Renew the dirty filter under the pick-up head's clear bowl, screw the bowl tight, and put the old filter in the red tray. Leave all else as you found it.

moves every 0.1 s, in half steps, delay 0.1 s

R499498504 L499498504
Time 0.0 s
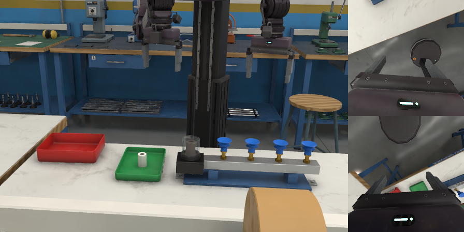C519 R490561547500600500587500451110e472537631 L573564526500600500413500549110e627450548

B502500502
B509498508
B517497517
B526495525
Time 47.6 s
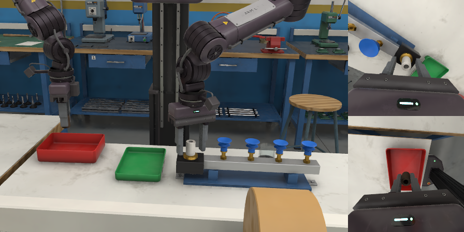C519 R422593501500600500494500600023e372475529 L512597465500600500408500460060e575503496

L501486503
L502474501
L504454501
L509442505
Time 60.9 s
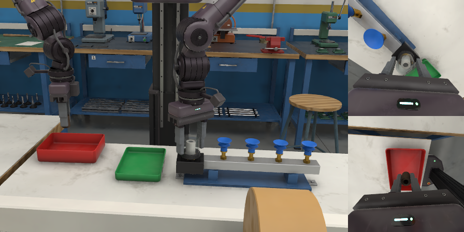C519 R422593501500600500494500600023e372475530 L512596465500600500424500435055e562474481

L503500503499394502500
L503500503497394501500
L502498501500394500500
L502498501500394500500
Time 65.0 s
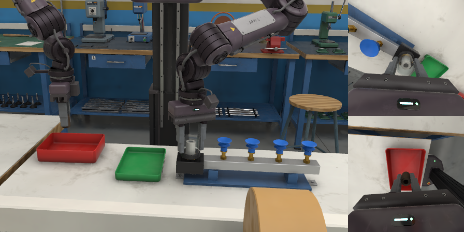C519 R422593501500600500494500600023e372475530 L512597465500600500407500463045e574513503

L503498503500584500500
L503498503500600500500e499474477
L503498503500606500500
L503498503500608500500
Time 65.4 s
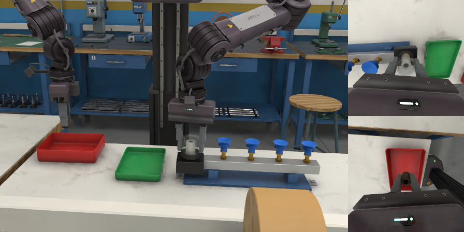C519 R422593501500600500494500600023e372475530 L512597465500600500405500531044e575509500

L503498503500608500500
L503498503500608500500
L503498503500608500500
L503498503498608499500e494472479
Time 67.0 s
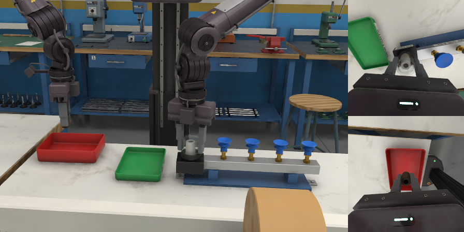C519 R422593501500600500494500600023e372475530 L512597465500600500589500454044e571487486

L502498501500608500500e478464484
L502498501500608500500
L501498503500608500500e482478492
L501498503500608500500e491490497
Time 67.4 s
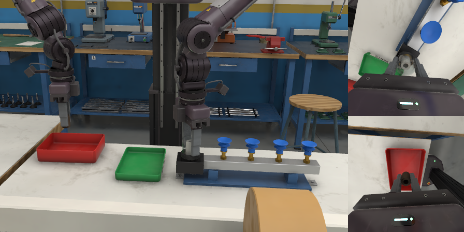C519 R422593501500600500494500600023e372475530 L512597465500600500527500404044e566480483

L501498503500608500500e494496498
L501498503500608500500e494498498
L501498503500608500500e491492497
L501498503500604500500
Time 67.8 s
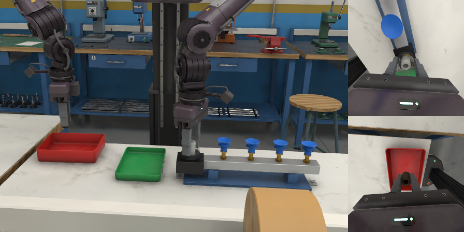C519 R422593501500600500494500600023e372475530 L512597465500600500447500415044e565478483

L503498503500592500500
L503498503500574500500
L503498503500542500500
hold
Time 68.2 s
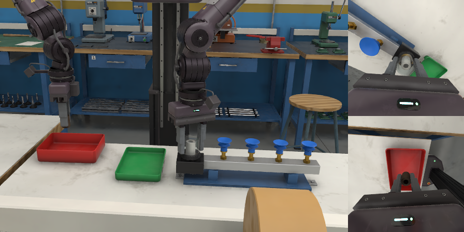C519 R422593501500600500494500600023e372475530 L512597465500600500408500462044e562473481

hold
L503498503500500500511
hold
hold
hold
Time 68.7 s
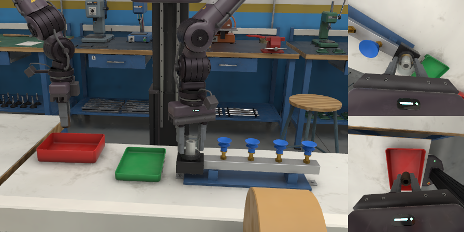C519 R422593501500600500494500600023e372475530 L512597465500600500407500464044e561473481

L502498501500494500500
L502498501500470500500
L502498501500440500500
L502498501500416500500
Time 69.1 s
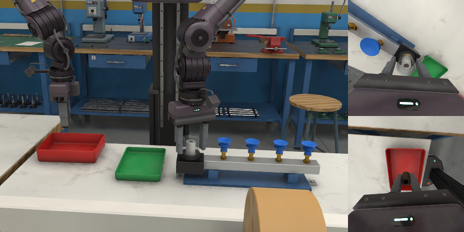C519 R422593501500600500494500600023e372475530 L512597465500600500411500455055e562474481

L501498503500400500500
L501500503500394500500
L501500503498392499500
L503500503498392499500
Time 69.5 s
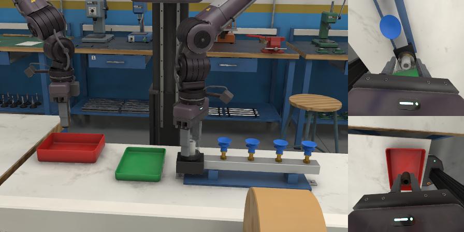C519 R422593501500600500494500600023e372475530 L512597465500600500462500407055e567480483

L503498503499394502500
L504498501499392502500
L502500501500392500500
L501500503500394500500
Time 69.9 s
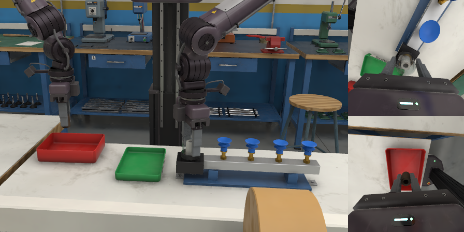C519 R422593501500600500494500600023e372475530 L512597465500600500543500410055e571487486

L499498502500394500500
L501498503500392500500
L503500503498392499500
L502500501498394499500
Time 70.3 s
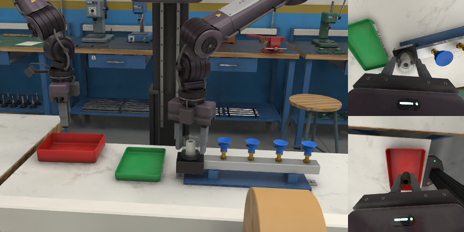C519 R422593501500600500494500600023e372475530 L512597465500600500595500470055e573494490

L502498501500394500500e501520511
L501498503499392502500
L501500503499392502500
L501500503500392500500
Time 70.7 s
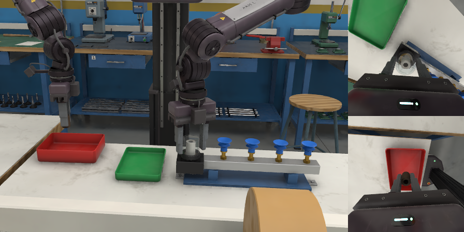C519 R422593501500600500494500600023e372475530 L512597465500600500587500549055e575499493

L502498501500394500500
L501498503500394500500
L501500503500392500500
L501500503500392500500
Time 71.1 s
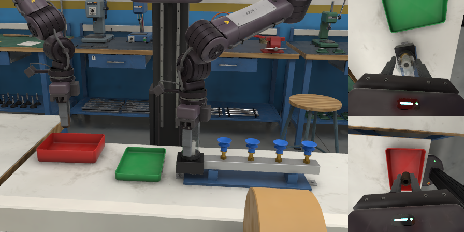C519 R422593501500600500494500600023e372475530 L512597465500600500523500597055e575505497

L501498503500392500500
L501498503500392500500e494516511
L501500503500394500500
L501500503500394500500e497506503
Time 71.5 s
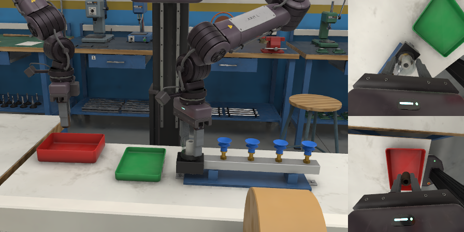C519 R422593501500600500494500600023e372475530 L512597465500600500444500583055e575510501

L502498501500392500500e498500499
L502498501500392500500e499498497
L503500503500394500500
L502498501498408499500
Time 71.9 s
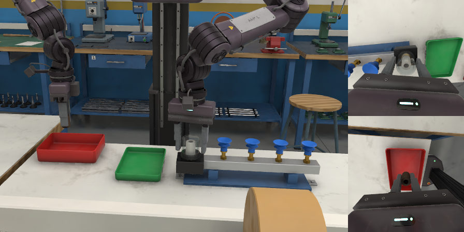C519 R422593501500600500494500600023e372475530 L512597465500600500401500516055e574511501

L501498503500428500500
L501498503499458502500
hold
hold
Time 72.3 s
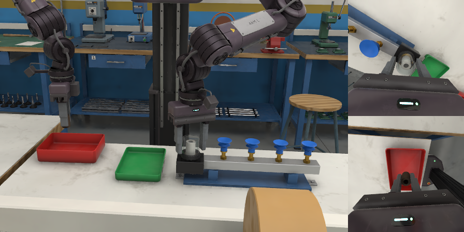C519 R422593501500600500494500600023e372475530 L512597465500600500407500462055e574514504

hold
L502498501500500500484
hold
hold
hold
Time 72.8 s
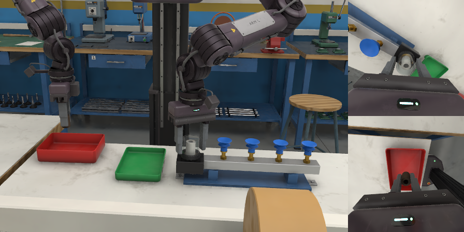C519 R422593501500600500494500600023e372475530 L512597465500600500408500461053e574514504

L503500503
hold
L503500503500518500500
L503500503500546500490
L503500503500570500500e501480484
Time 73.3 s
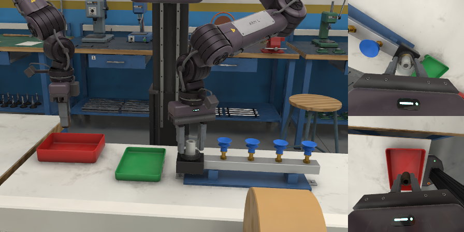C519 R422593501500600500494500600023e372475530 L512597465500600500406500467045e574514504

L503500503500588500500
L503500503500598500500
L503500503500602500500
L503500503500602500500
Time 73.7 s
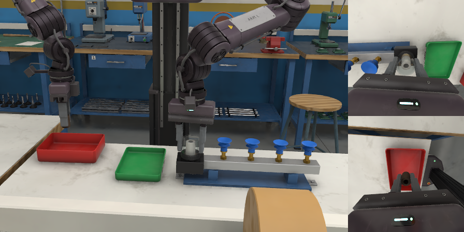C519 R422593501500600500494500600023e372475530 L512597465500600500404500529045e575509500

L503500503500602500500
L503500503500602500500
L503500503500602500500e496474480
L503500503500602500500
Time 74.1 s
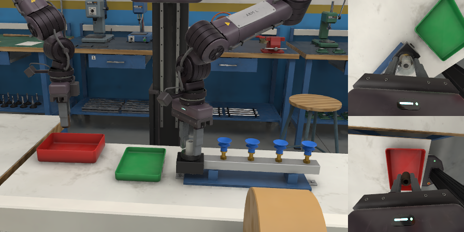C519 R422593501500600500494500600023e372475530 L512597465500600500452500588045e575505497

L503500503500602500500
L504500501500602500500
L504500501500602500500
L504500501498602499500
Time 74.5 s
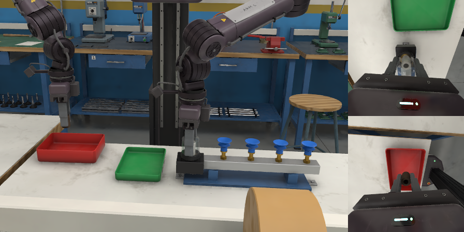C519 R422593501500600500494500600023e372475530 L512597465500600500528500596045e575500493

L504500501498602499500e491472482
L504500501500602500500
L504500501500602500500
L504500501498602499500
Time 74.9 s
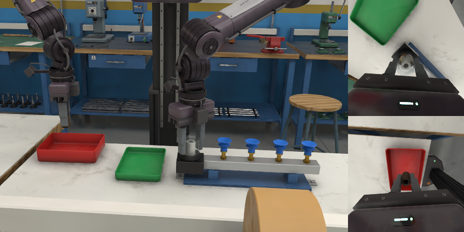C519 R422593501500600500494500600023e372475530 L512597465500600500587500549045e573494490

L504500501498602499500
L504500501500602500500
L502500501500600500500e480468483
L502498501500602500500
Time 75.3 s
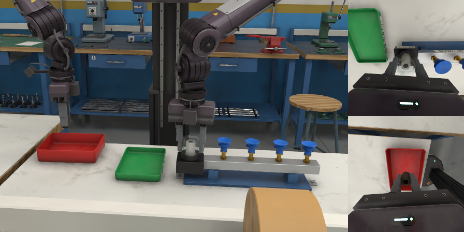C519 R422593501500600500494500600023e372475530 L512597465500600500596500473045e572489487

L502498501500602500500
L502498501500602500500
L502498501500602500500
L502498501500602500500
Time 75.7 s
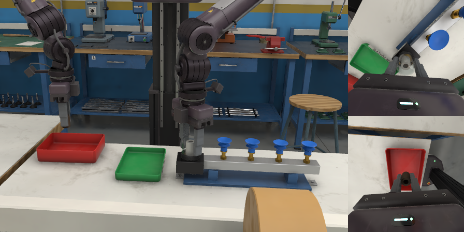C519 R422593501500600500494500600023e372475530 L512597465500600500550500413045e568482484

L501498503500602500500e487486494
L501498503500602500500e498500499
L501498503500602500500
L501498503500594500500
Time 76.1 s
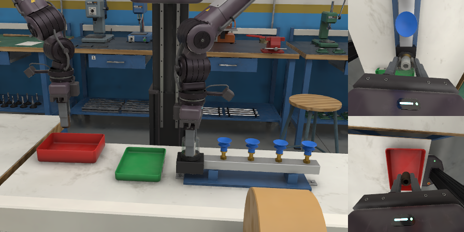C519 R422593501500600500494500600023e372475530 L512597465500600500474500403045e566479483

L501498503500582500500
L501498503500568500500
L501498503500554500500
L503498503500542500500
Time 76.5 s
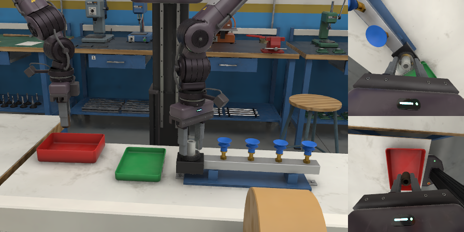C519 R422593501500600500494500600023e372475530 L512597465500600500422500437045e562474481

L503498503500534500500
L503498503500526500500
L503498503500518500500
L503498503500512500500
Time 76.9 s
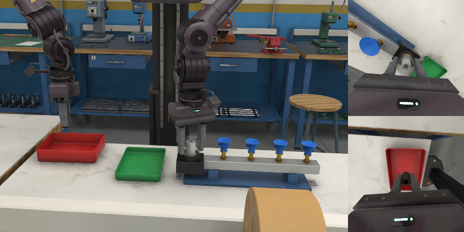C519 R422593501500600500494500600023e372475530 L512597465500600500409500459045e560471481

hold
hold
L503498503500506500520
hold
hold
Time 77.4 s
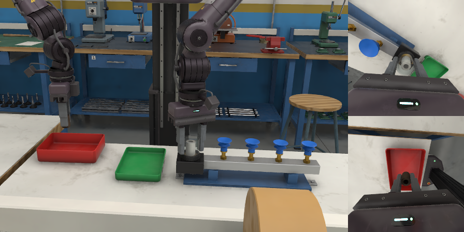C519 R422593501500600500494500600023e372475530 L512597465500600500408500461045e559471481

hold
hold
hold
R502500501 L500498500
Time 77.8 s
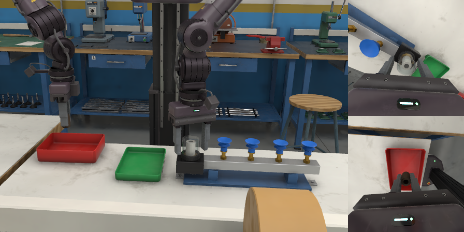C519 R422593501500600500494500600023e372475530 L512597465500600500407500463065e559471481

R502510501 L499488502500498500500
R501522503 L501474503500492500500
R503544503 L504452501500482500500
R503562503 L506434502500474500500
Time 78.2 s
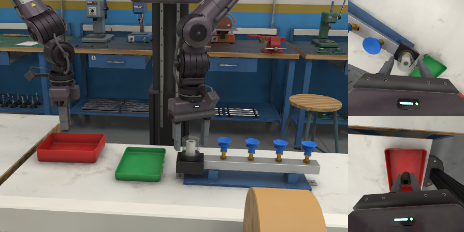C519 R422597501500600500494500600023e373477529 L512593465500600500409500459065e560469480

R503566503 L512426502500468500500
R501560503 L525428500500466500500
R501544503 L538434500500468500500
R502526501 L542444499500472500500
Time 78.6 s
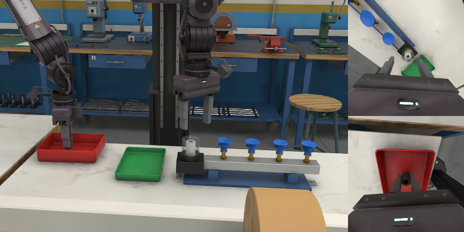C519 R422611501500600500494500600023e377484525 L515578465500600500421500439065e568461482

L535460501500478500500
R501500503 L523476501500486500500
L511490499
L504496501
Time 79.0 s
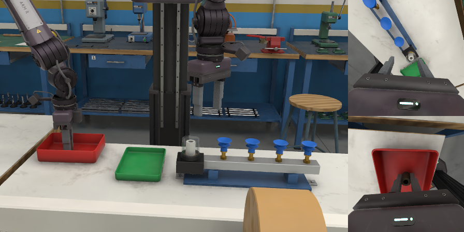C519 R422613501500600500493500600023e378486524 L522570465500600500431500428065e577455485

hold
hold
R499500502500500500523
hold
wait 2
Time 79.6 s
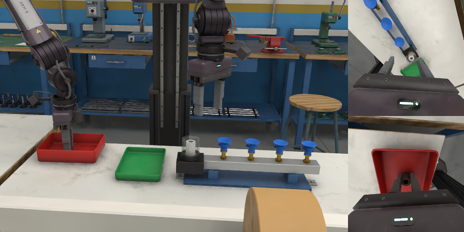C519 R422613501500600500493500600023e378486524 L522570465500600500431500428065e578455485

hold
R502498501
R502496501
R502486501e500488494
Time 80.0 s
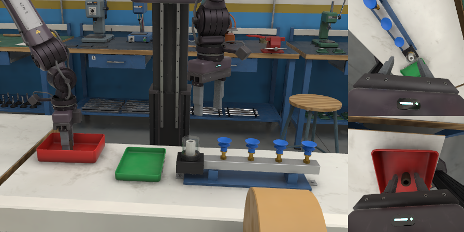C519 R422613501500600500493500600046e378486524 L522570465500600500431500428065e578455485

R501474503
R501452503
R502432501 L501500503
R501416503
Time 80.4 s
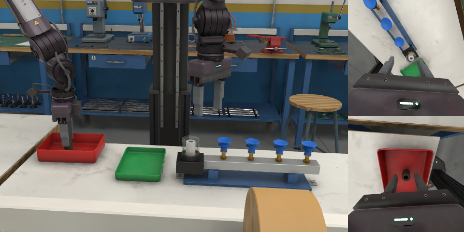C519 R422605501500600500493500600046e376482525 L522570464500600500431500428065e577455485

R501408504
R501412503
R501424503e485466518
R500446500
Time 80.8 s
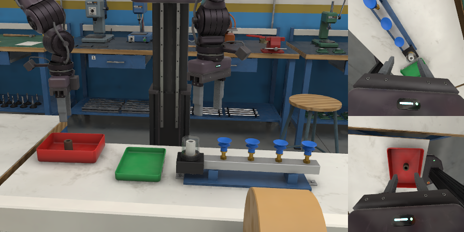C519 R422587501500600500494500600046e371474532 L522570465500600500431500428065e577455485

R502468501
R502484501
R501494503
hold
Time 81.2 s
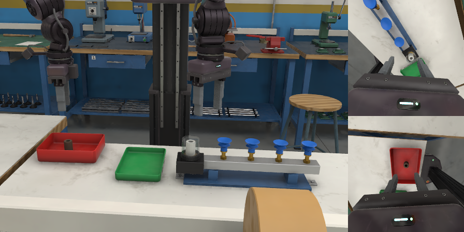C519 R422580501500600500493500600046e369470535 L522570464500600500431500428065e577455485

hold
hold
hold
hold
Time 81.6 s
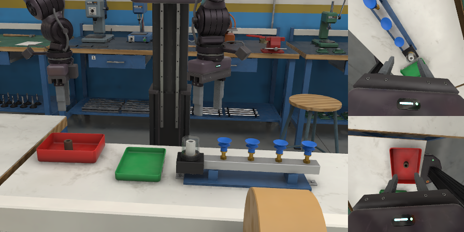C519 R422580501500600500493500600046e369470535 L522570465500600500431500428065e577455485

hold
hold
hold
hold
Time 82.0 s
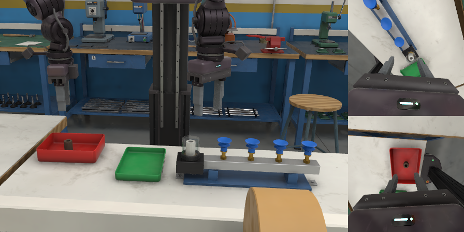C519 R422580501500600500493500600046e369470535 L522570464500600500431500428065e577455485

done
